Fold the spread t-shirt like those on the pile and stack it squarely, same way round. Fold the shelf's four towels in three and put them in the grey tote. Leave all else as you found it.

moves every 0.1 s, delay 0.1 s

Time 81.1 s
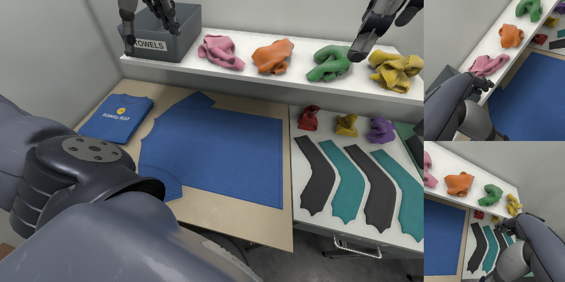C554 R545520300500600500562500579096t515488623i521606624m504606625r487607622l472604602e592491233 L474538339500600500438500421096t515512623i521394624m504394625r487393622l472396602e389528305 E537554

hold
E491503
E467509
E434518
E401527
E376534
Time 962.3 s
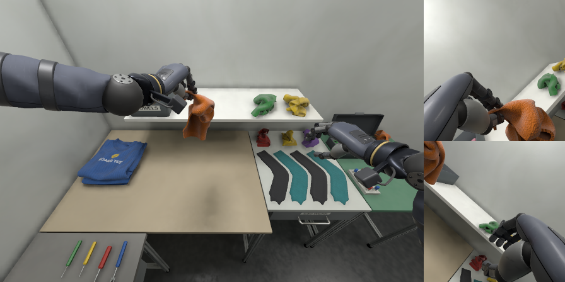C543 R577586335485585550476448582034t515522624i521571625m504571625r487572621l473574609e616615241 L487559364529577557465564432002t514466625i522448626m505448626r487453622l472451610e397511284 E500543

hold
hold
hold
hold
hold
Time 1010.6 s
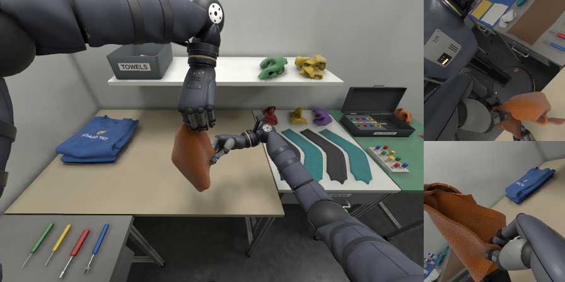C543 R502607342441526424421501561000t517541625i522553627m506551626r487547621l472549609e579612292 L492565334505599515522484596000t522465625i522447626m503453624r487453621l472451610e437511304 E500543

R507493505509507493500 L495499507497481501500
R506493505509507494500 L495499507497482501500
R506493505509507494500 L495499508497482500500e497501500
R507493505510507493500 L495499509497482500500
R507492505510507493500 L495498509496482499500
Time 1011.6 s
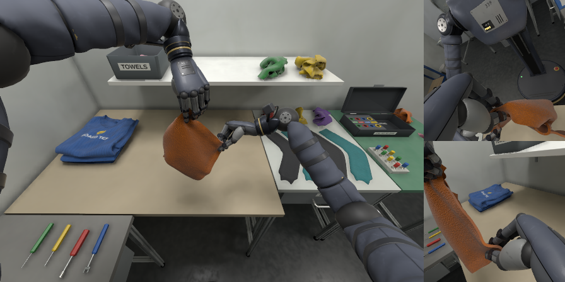C543 R510600349437564457440494580000t517541625i522553627m506551626r487547621l472549609e593607290 L486565342501600501455500589001t520465625i522447627m503451624r487453621l472451610e430515305 E500543

R508489506509507493500 L493499511496483496500
R508488506509507493500 L493499510496482496500
R507487506510507493500 L493500511496482497500
R506487506510507493500 L493500511496482497500
R506487506509508493500 L493500511496482496500
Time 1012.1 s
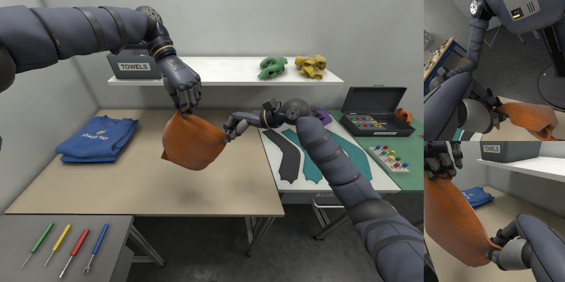C543 R514595353442578478450487585000t517541625i522553627m506551626r487547621l472549609e598602290 L483565348509599495428510569001t519464625i522447627m503451625r487453621l472451610e423518305 E500543

R506487506509508493500 L493499511496483496500e487501496
R504487506510507492500 L493499511497483496500e487500495
R503486507510507492500 L493499511498482496500e484500493
R502485507510507493500 L493500511498482495500e482501492
R501484507510508493500 L493500511499482495500e479503492
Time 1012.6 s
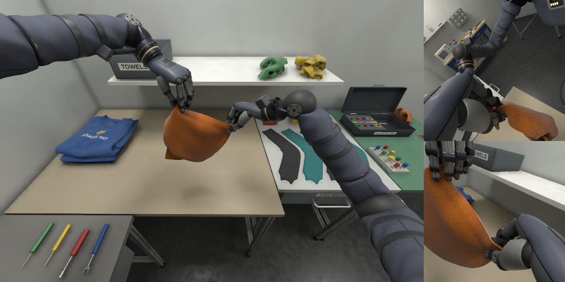C543 R517588358452588500459477589000t517541625i522553627m506551626r487547621l472549609e600597293 L480565355518598492411520541001t518464625i522447627m503450625r487453621l472451610e415520303 E500543

R500484506510508493500 L493500511500482495500e476507491
R500483506510507492500 L493500511500482495500e478506490
R500482507510507492500 L494501511500482495500
R500481507510508493500 L494501511501482495500
R500481507510508493500 L494501512501482495500
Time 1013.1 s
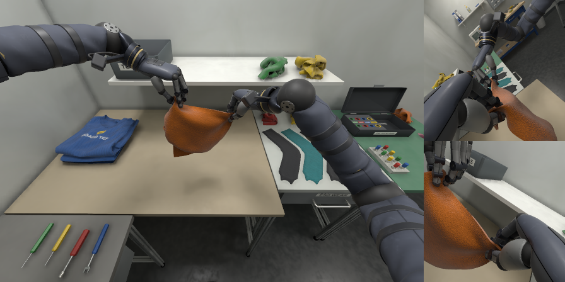C543 R518579363466591523468466588000t517541625i522553627m506551626r487547621l472549609e598591297 L477565361529596499405529509001t517464625i522447627m503449626r487453621l472451610e404522298 E500543

R500481507510507493500 L494501512500482495500
R499481507509507493500 L495501511500483496500
R500483507508506494500 L495501510500485496500
R500487505506505495500 L496501507500489497500t504463481
R500492503504503497500 L497501505500492498500
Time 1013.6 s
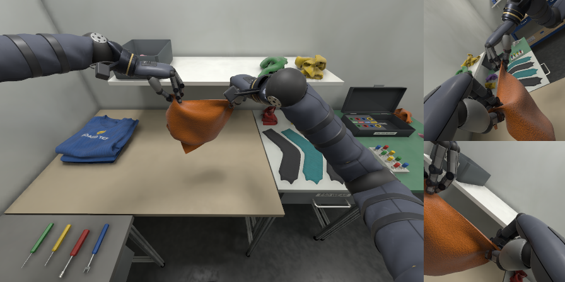C543 R518569367482589542474455585000t517541625i522554627m506551626r487547621l472549609e594585303 L475566368536593509410537479001t516464625i522447627m503447626r487453621l472451610e397522293 E500543

R501495502502502498500
hold
hold
hold
hold
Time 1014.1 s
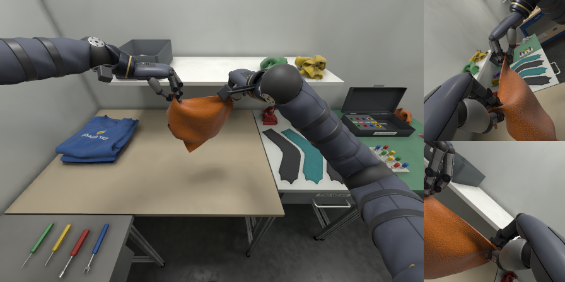C543 R518566369487588546476452584000t517541625i522554627m506551626r487547621l472549609e592583305 L474566369538592511412539472001t515463625i522447627m503447626r487453621l472451610e395522292 E500543

hold
hold
L499500500
hold
hold
